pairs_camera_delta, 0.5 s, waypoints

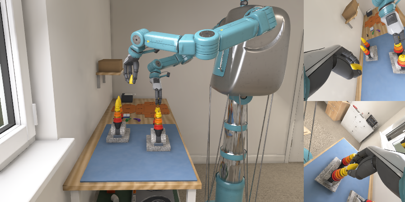R 34 5 1369, -1 97 23, 4 23 -97, 17, tips 15 31 124, 24 63 125, 6 63 125. L -97 -99 1148, 0 97 23, 60 18 -78, 17, tips 15 -27 125, 24 -59 125, 6 -59 126. Base. Camera 573, 1 -97 -23

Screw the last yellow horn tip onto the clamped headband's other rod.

R: position x=+0 y=+4 z=+3 rotation rx=-0.1 ry=+0.1 rz=+0.1 grip=-15 thumb thumb_x=+1 thumb_y=+11 thumb_z=-3 index index_x=-1 index_y=-6 index_z=-2 middle middle_x=-1 middle_y=-6 middle_z=-3 | L: position x=+0 y=+0 z=+0 grip=-15 thumb thumb_x=+2 thumb_y=-10 thumb_z=-2 index index_x=-1 index_y=+7 index_z=-2 middle middle_x=+0 middle_y=+2 middle_z=-1
